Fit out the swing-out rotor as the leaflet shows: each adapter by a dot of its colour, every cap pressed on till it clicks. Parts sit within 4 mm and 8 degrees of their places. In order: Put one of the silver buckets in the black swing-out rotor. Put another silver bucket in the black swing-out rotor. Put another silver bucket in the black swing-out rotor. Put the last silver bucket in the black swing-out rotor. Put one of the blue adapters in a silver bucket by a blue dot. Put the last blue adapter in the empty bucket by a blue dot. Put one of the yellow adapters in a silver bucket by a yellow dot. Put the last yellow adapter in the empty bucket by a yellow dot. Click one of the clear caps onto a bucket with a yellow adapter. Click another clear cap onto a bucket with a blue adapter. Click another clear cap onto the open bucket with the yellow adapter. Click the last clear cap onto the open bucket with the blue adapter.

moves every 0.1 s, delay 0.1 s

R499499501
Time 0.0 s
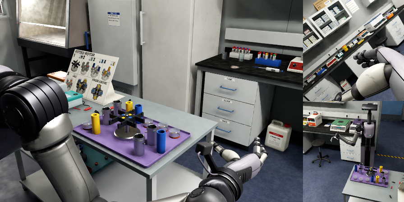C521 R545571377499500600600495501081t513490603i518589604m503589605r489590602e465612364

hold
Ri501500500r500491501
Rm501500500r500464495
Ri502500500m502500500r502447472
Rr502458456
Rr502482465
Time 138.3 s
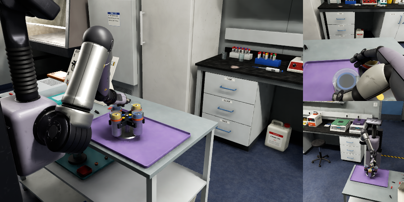C521 R458609533471569566592501539070t512498605i520581606m506581606r492534555e457524443

R512442468i500505499e486473438
R512450468e498481441
R510460473e513490449
R507472482e519496464
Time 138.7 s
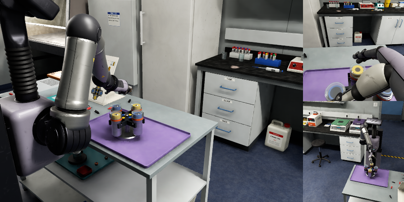C521 R461593525471569567592501539081t512490603i520589604m506590606r492534555e454517428

Re515500479
R501493497
hold
hold
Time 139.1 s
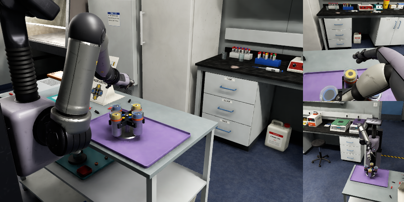C521 R463586520471569566592501539081t512490603i520589604m506590606r492534555e458516419

hold
hold
hold
hold
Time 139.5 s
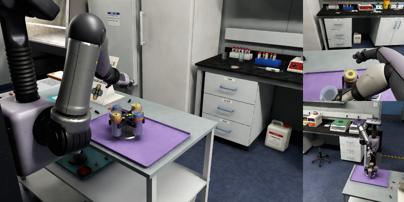C521 R463586520471569566592501539081t512490603i520589604m506590606r492534555e458516419

hold
hold
hold
hold
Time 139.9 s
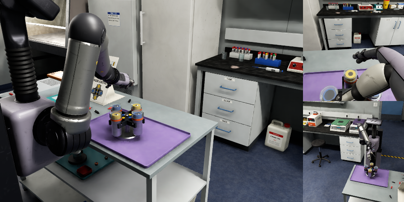C521 R463586520471569566592501539081t512490603i520589604m506590606r492534555e458516419

done
